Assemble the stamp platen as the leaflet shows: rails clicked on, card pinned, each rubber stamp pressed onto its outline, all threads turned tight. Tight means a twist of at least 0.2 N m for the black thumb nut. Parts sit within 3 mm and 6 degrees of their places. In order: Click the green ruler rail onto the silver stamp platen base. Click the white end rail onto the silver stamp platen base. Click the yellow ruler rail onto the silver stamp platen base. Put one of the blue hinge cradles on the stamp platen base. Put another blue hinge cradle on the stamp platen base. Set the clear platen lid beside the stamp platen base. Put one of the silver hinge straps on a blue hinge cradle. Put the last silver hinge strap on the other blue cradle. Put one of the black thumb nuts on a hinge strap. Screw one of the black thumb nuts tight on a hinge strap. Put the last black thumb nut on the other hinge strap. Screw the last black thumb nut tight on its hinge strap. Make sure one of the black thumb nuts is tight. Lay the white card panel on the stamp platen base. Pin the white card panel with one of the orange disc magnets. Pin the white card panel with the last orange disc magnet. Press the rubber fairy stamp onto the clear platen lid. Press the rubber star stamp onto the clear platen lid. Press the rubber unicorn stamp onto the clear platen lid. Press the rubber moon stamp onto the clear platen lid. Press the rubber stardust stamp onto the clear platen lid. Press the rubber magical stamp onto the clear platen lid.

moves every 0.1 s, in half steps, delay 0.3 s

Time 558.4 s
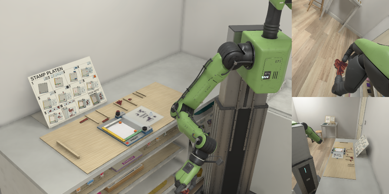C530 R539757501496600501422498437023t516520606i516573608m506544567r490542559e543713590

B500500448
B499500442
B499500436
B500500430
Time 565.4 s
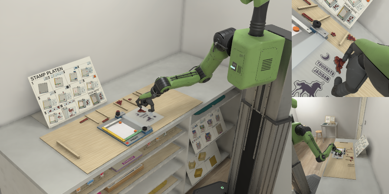C530 R502761665500600499420501560029t516517607i516577607m506543574r490540566e585713692

R500506500
R500506500
R500506500498500501500
R500504500
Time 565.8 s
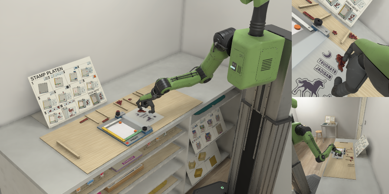C530 R502763665500600497420501560029t516517607i516577607m506543574r490540566e586713691

Ri500499501
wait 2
R500478500504502499500t500505500i500495501
R495454495506502500500
R466454481506494498500t501504500i501495500
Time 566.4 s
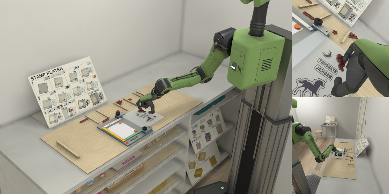C530 R502763665499600497420501560028t516517607i516577607m506543574r490540566e586713692

R435472468505486496500t501503500i501495500
R414490453502478493500
R405500441500472494500
R406504431499468496500t500503500
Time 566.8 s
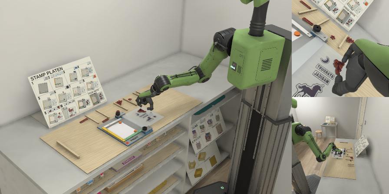C530 R497755662500600500418499558021t516521607i517571608m506543574r490540566e578714687

R413506425499466496500t500502499i500496498r500500499
R420506421499464498500t500501500i500500499r500499500
R422506414499464502500i500501500r500500501
R427506410499464502500r500500501
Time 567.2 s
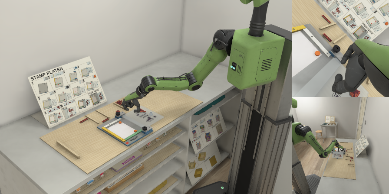C530 R477756649504600501408504539016t517525607i517568608m506543574r490540566e563717668

R433506407499462504500
R443504406500464506500
R452504410500466506500
R462502423502472506500
